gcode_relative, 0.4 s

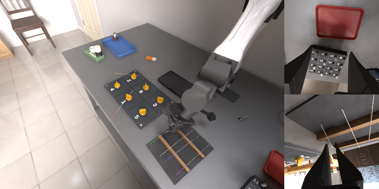R 413 -276 29, 56 -20 -81, 34 94 1, 15. L 259 48 138, 2 -4 -100, 4 100 -3, 75. Camera 646 -159 496, -40 -52 -75, -78 62 -1

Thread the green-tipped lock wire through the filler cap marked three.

T1 G91 G1 X0.4 Y-1.3 Z-8.6 A0.2 B0.5 C0.2 S15.0
T2 G91 G1 X0.0 Y0.3 Z0.0
